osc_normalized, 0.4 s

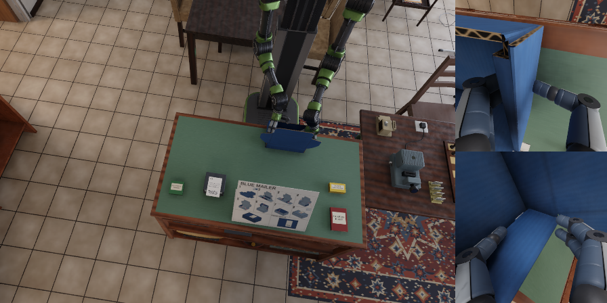R 528 -94 65, 77 -14 -62, 56 -31 77, 76, tips 0 -48 146, 12 46 146, -12 46 147. L 516 122 9, 15 -23 -96, 6 97 -22, 2, tips 0 9 124, 12 -11 128, -12 -11 129. Base. Camera 1498 -375 1797, -43 1 -90, -9 99 5

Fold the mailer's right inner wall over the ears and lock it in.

[0.000, -0.090, -0.026, -0.097, 0.014, 0.025, -0.21, 0.000, 0.000, 0.000, 0.000, 0.000, 0.000, 0.000, 0.000, 0.000, 0.000, 0.000, 0.000, 0.000, 0.000, 0.000, 1.00, 0.000, 0.000, 0.000, 0.000, 0.000, 0.000, 0.000, 0.000, 0.000, 0.000, 0.000, 0.000]
